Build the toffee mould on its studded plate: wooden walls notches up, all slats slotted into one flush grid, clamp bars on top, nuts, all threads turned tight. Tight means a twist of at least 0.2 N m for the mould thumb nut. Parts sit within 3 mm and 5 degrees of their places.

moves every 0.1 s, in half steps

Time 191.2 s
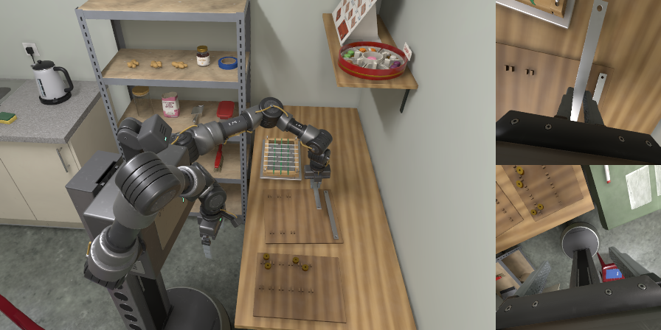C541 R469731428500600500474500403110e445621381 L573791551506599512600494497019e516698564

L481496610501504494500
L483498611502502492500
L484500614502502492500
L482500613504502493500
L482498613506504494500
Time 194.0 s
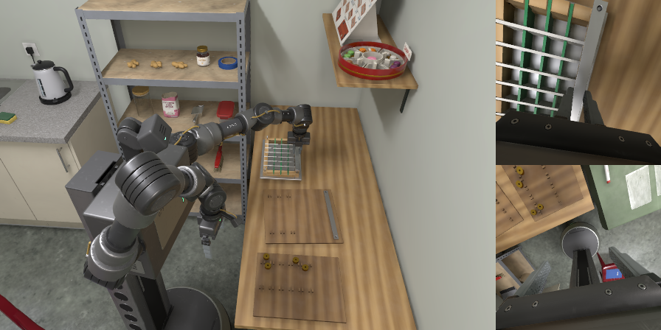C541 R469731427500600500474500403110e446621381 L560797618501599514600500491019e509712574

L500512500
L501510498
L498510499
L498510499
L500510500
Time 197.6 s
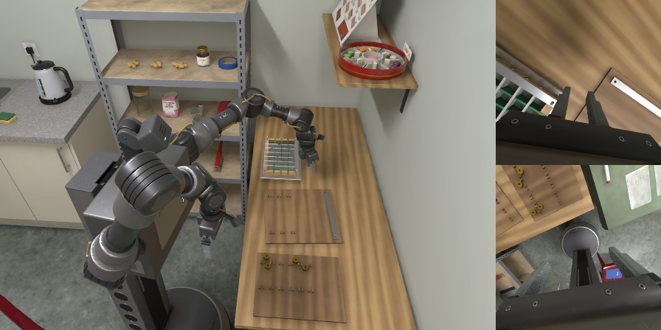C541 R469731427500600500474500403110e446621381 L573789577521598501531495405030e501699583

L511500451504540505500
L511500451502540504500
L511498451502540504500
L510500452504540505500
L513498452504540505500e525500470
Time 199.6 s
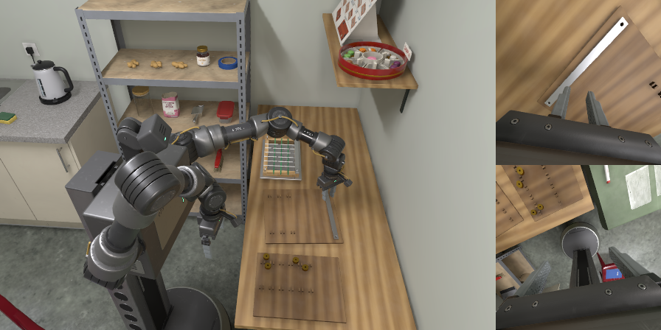C541 R469731427500600500474500403110e446621381 L585789527503600497411501455030e526698543

L512506453503540502500
L513506452503540502500e516518442
L512508453503538502500e514520441
L509514457502534501500
L510516464503530499500
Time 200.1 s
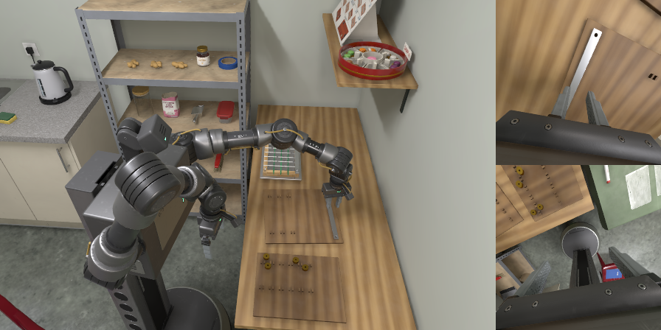C541 R469731427500600500474500403110e445621381 L588791515500600499401500487030e529701528

L506522474502522501500
L504522481500516500500
L503520490
L500516496500504500500
hold
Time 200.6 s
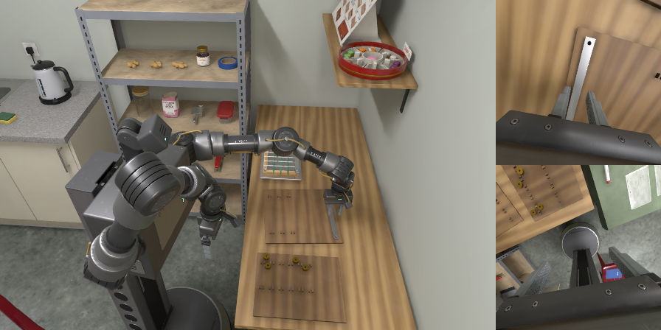C541 R469731427500600500474500403110e445621381 L589796511500600500400500500030e530705522

hold
hold
L500504516
L500510535
L501524554
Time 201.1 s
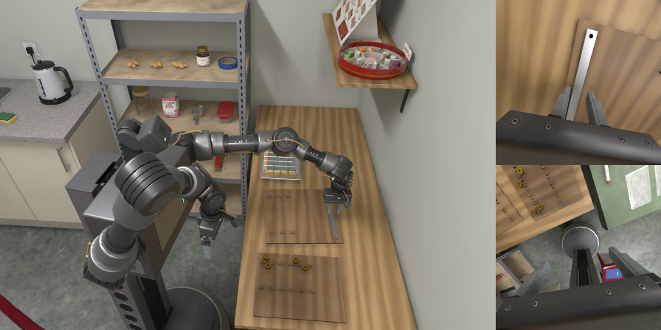C541 R469731427500600500474500403110e445621381 L589798515500600500400500501030e530706524

L500534558
L499542541
L501538514
L500532500
L501522498
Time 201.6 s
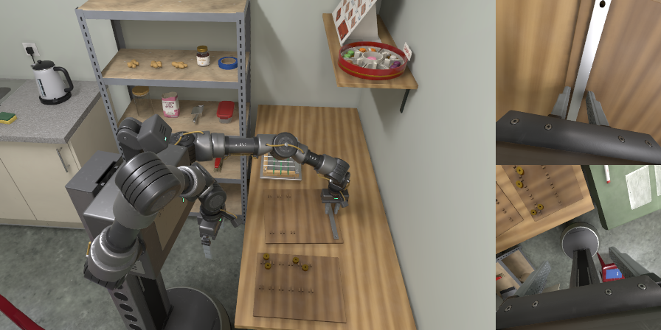C541 R469731427500600500474500403110e445621381 L589807522499600500400499500030e530713525

L498516499
L500508500
L500504500
hold
hold
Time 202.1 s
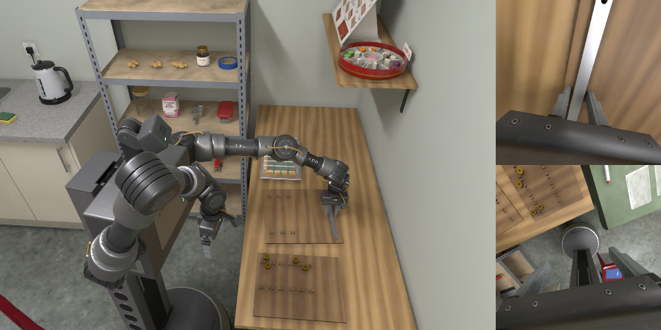C541 R469731427500600500474500403110e445621381 L589809522500600500400500500030e529715525

hold
L500500500500500500470
hold
hold
hold
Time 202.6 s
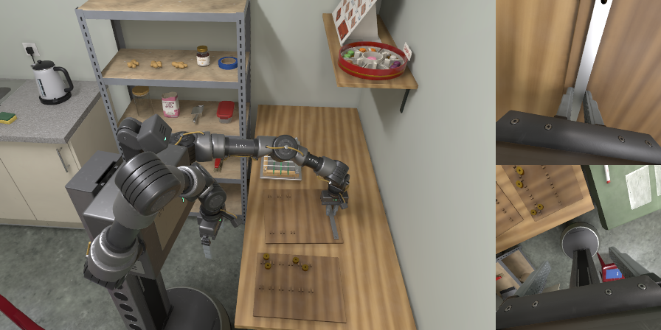C541 R469731427500600500474500403110e445621381 L589809522500600500400500500019e529715525

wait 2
L499494502
L500474500
L499448502501498498500
L490426513501488498500
L476420532500472500500
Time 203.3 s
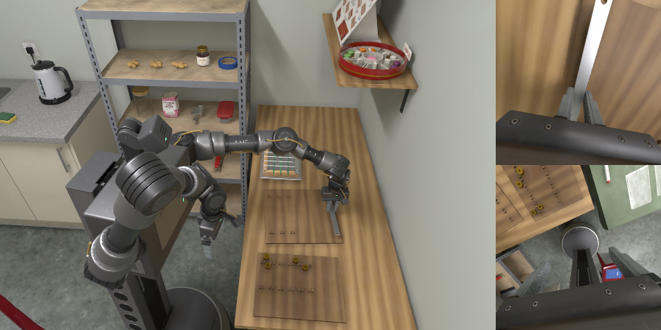C541 R469732427500600500474500403110e445621381 L588800523500600501400500497019e529707530

L463438555497454501500
L453464572497440501500
L448486579498434499500
L449494577498432499500
L447498578498430499500
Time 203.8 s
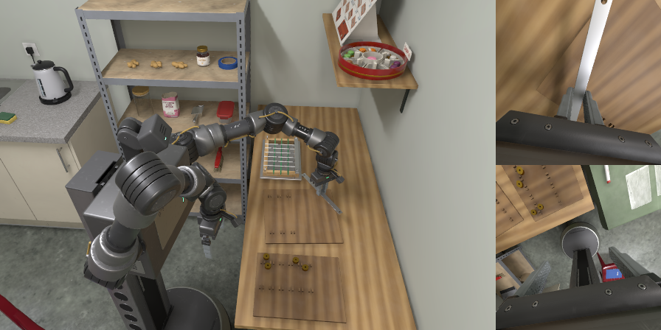C541 R469731428500600500474500403110e446621381 L577791540501600500414501449019e521700556

L446500575498432499500
L446500575498432499500
L447500578497432498500
L448498579497432498500
L448498579497432498500
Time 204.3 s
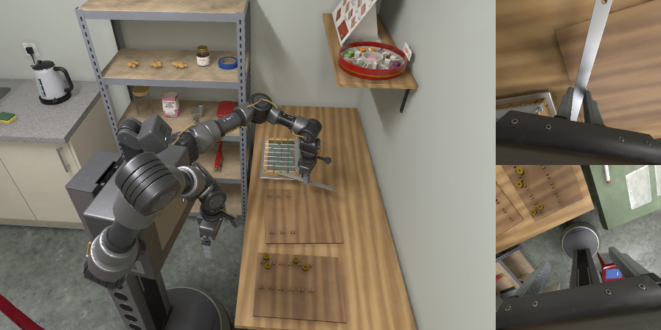C541 R469731427500600500474500403110e445621381 L563791559504600499459500409019e506702578

L448498576497432498500
L447500578497432498500
L448498576496432500500
L448498579496432500500
L449500577497432501500
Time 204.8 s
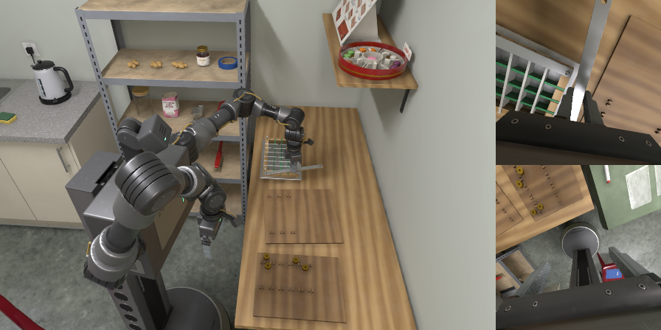C541 R469731427500600500474500403110e445621381 L550791579506600498518497402019e489704593

L447500578498432499500
L447498578497432498500
L446498579497432498500
L448498579497432501500
L447500578498432503500
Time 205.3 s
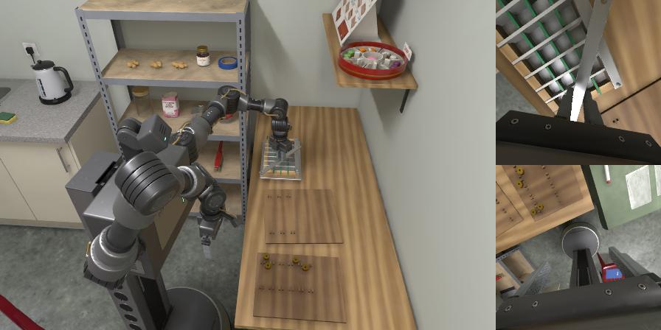C541 R469731427500600500474500403110e445621381 L536791599508600499571494430019e473706602

L448500576499434506500
L447500573498436508500
L452502565499442509500
L460504555499450509500
L470508543499462506500
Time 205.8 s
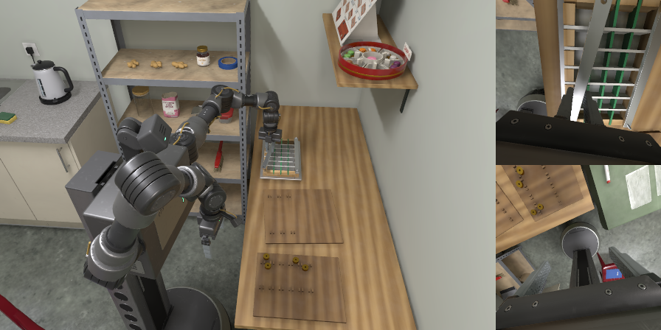C541 R469731427500600500474500403110e445621381 L524792617501600500597499477019e466707604

L479510532501474503500
L486510520502484501500
L492508509500490500500
L496504502
hold
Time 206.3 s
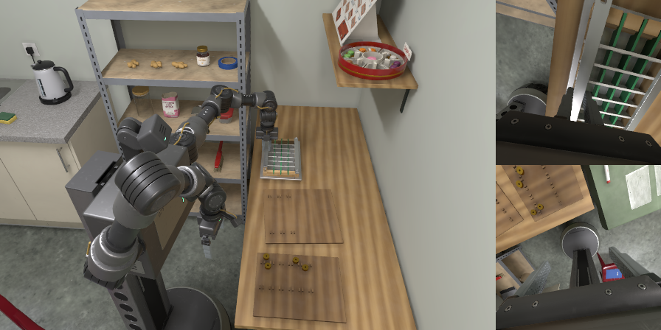C541 R469731427500600500474500403110e445621381 L520794622500600500600500492019e466707604

hold
L500500500
L500502500
L500506500
L500508500
L500510500
